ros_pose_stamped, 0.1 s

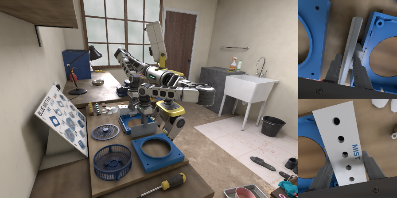R 304 68 87, 11 0 -99, -1 -100 0, 55. L 312 320 87, -1 0 -100, -2 -100 0, 24. Base. Camera 590 959 514, -40 -84 -36, -91 42 3
right_pose: {position: {x: 0.3043, y: 0.0678, z: 0.0870}, orientation: {x: -0.998, y: 0.005, z: -0.056, w: 0.002}}
right_gripper: {position: 0.0554}
left_pose: {position: {x: 0.3118, y: 0.3200, z: 0.0871}, orientation: {x: 1.000, y: -0.008, z: -0.005, w: 0.001}}
left_gripper: {position: 0.0241}
base: {forward: 0.0000, left: 0.0000, turn_left: 0.000}

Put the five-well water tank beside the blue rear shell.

right_pose: {position: {x: 0.3018, y: 0.0670, z: 0.0869}, orientation: {x: -0.998, y: 0.005, z: -0.056, w: 0.002}}
right_gripper: {position: 0.0456}
left_pose: {position: {x: 0.3117, y: 0.3200, z: 0.0872}, orientation: {x: 1.000, y: -0.008, z: -0.005, w: 0.000}}
base: {forward: -0.0002, left: 0.0000, turn_left: 0.000}
